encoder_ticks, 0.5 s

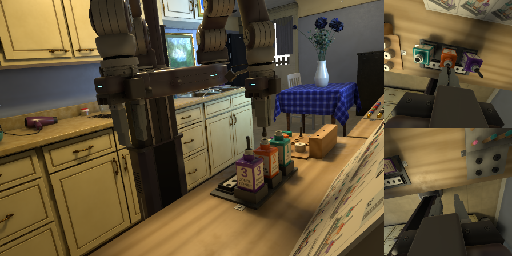R joints 39 19 23 122 0 16 -40, 285 -374 228, -1 1 -100, 1 -100 -1, 30. L joints -34 50 -5 112 -1 22 36, 390 -31 185, 1 0 -100, 2 -100 0, 7. Torso joints 878. Base. Camera 715 -634 347, -69 69 -23, 72 68 -11
2497,2269,2310,3437,2049,2230,1588,30,1664,2622,1995,3327,2039,2293,2452,7,878,0,0,2048

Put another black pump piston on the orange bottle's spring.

2497,2269,2310,3437,2050,2230,1588,30,1667,2641,2004,3319,2053,2272,2436,6,878,0,0,2048
